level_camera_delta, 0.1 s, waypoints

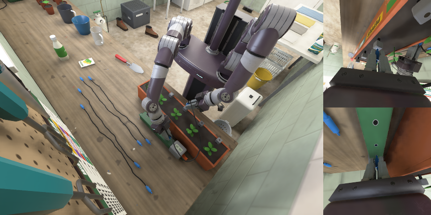R 111 747 293, 48 80 -36, 61 -1 79, 13. L 218 645 434, -52 82 24, -42 0 -91, 12. Base. Camera 1700, 9 84 54, 99 -10 0

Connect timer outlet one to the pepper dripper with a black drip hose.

R500506500500501500488 L499506501499500500488 B500500500
